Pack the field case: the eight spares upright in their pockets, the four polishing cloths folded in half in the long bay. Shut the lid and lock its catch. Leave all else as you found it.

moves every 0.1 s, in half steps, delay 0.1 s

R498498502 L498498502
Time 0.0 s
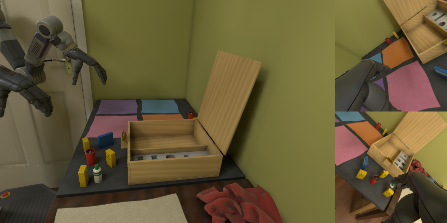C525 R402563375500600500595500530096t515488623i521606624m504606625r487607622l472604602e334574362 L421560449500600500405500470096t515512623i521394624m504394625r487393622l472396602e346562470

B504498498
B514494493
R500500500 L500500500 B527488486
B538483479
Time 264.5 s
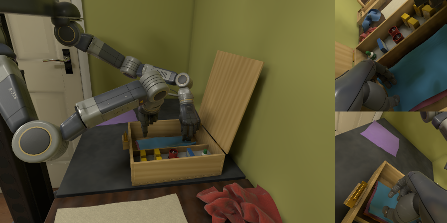C525 R483593406500600500480500598009t515529624i515565625m507543574r490540566l478540559e430567345 L524609427500600503479497598021t515471625i524436625m506436625r490459566l479461560e457552493

hold
L498498501
hold
L498500501
L497504499
L497508499
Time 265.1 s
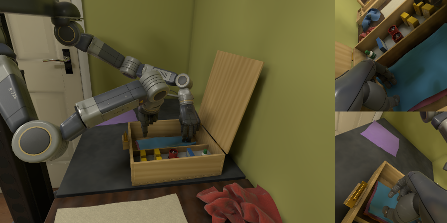C525 R483593406500600500480500598009t515529624i515565625m507543574r490540566l478540559e430567345 L524610427500600503479497598021t515471625i524436625m506436625r490459566l479461560e457552493

L498510501
L497508499
L497506499
hold
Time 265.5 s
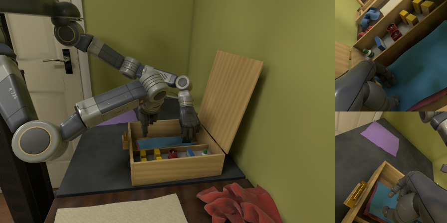C525 R483593406500600500480500598009t515529624i515565625m507543574r490540566l478540559e430567345 L524612427500600503479497598021t515471625i524436625m506436625r490459566l479461560e457553492

hold
hold
L499500498
L499500494t500499500
L500498491
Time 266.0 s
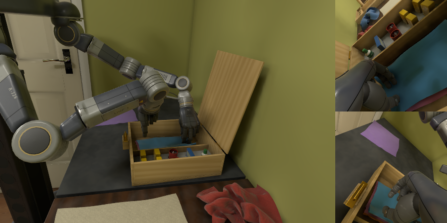C525 R483593406500600500480500598009t515529624i515565625m507543574r490540566l478540559e430567345 L524613426500600503479497598021t515471625i524436625m506436625r490459566l479461560e457553492

L501498488m501499501
L502500486t501499500
L502500486
L502498486
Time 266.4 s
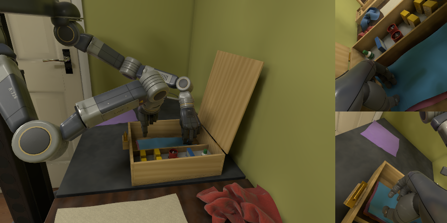C525 R483593406500600500480500598009t515529624i515565625m507543574r490540566l478540559e430567345 L525613424500600503479497598020t515471625i524436625m507436625r490459566l479461560e458552489

L502500486
L501500488
L499498494
Lt500500499m499498500
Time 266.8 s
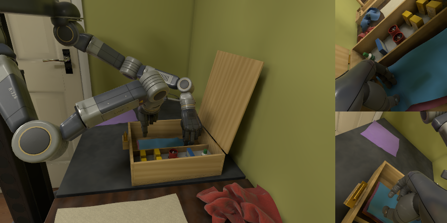C525 R483593406500600500480500598009t515529624i515565625m507543574r490540566l478540559e430567345 L525613421500600503479497598019t515470625i524436625m507436625r490459566l479461560e459551486

hold
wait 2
L497500504t500500501
L497500506t500498500i500502500m500501500
L495498512t501492498i499504499m500504499r500500498l500500498
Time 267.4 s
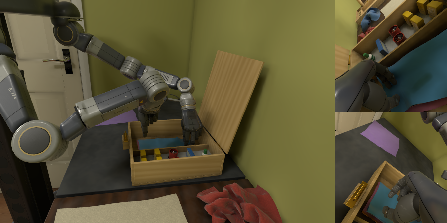C525 R483593406500600500480500598009t515529624i515565625m507543574r490540566l478540559e430567345 L525613421500600503479497598020t515470624i524436625m506435625r490459566l479461560e459551486

L493498517t501489497i499507498m500506498r500500497l501500497
L493500517t501493498i500504499m500504499
L493500517t500499500i500501500m500501500r500500497l501499497
L493498517t499504502r500500497
